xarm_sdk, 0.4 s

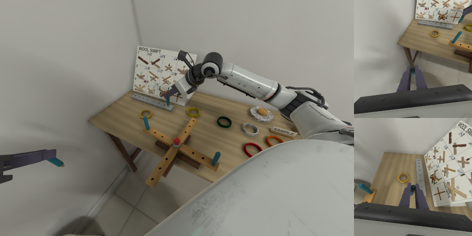R 577 -257 158, 66 30 -69, 42 -91 0, 14. L 470 188 178, 57 -30 -77, -47 -88 -1, 14. Base. Head -32 45. Camera 139 -42 485, 60 -37 -71, -52 -85 0
right.set_servo_cartesian([577.0, -257.3, 157.5, 179.7, -46.3, 25.2])
right.set_gripper_position(94)
left.set_servo_cartesian([469.8, 188.3, 177.8, -179.4, -39.9, -28.7])
left.set_gripper_position(95)
base.move(0.0, 0.0, 0.0)
head.move(-31.5, 45.2)

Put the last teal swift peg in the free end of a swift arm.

right.set_servo_cartesian([484.4, -283.0, 162.1, 180.5, -46.0, 32.2])
right.set_gripper_position(1)
left.set_servo_cartesian([432.3, 91.9, 176.1, -179.7, -40.0, -49.1])
left.set_gripper_position(2)
base.move(0.1, 0.0, 0.0)
